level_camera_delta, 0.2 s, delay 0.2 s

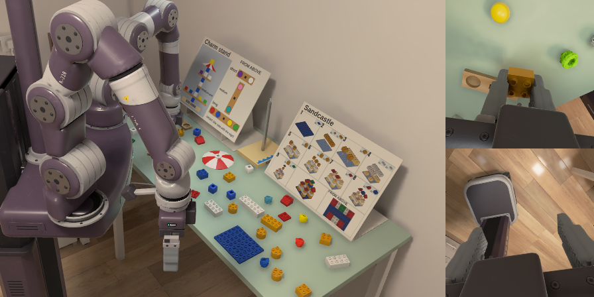R -53 739 712, -1 100 0, 5 0 -100, 94. L -124 978 1482, 0 100 1, -13 1 -99, 30. Base. Camera 1057, 4 56 83, 100 -7 0

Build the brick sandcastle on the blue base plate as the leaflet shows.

R500500501 L509495487499496500470 B500500500
